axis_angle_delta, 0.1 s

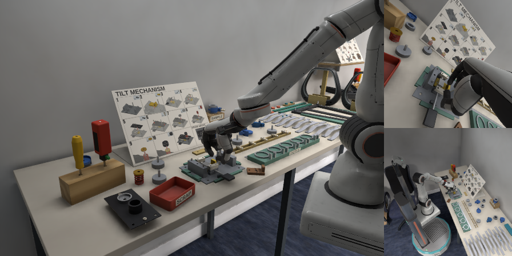R 509 41 59, 8 -16 -98, 90 -42 14, 7, tips 24 47 154, 25 87 157, 9 62 103, -14 59 89, -31 58 81. Base. Camera 134 880 476, 47 -83 -31, -87 -49 1

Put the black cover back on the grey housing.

position: 0.1 0.0 1.2; rotation: -0.27 0.96 0.11 0.1; thumb: 0.0 0.0 0.0; index: 0.0 -0.1 0.0; middle: 0.0 0.0 0.2; ring: 0.0 0.0 0.2; little: 0.0 0.0 0.1
base: 0.0 0.0 0.0
